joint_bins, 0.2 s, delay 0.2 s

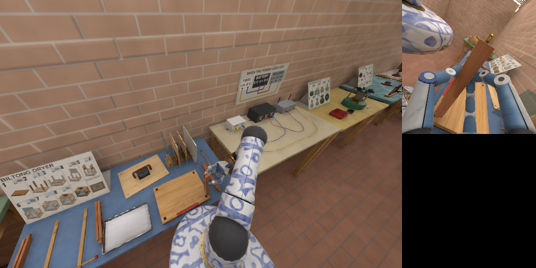R joints 53 66 6 95 32 99 -75, 337 -96 940, -14 99 -7, 99 14 1, 17, tips 0 -27 147, 8 9 141, -8 8 141. Torso joints 585. Base. Camera 14 112 1616, 66 -35 -67, -47 -88 0

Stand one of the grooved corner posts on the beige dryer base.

129 135 129 123 128 132 127 4 128 128 128 128 128 128 128 128 128 128 128 128 128
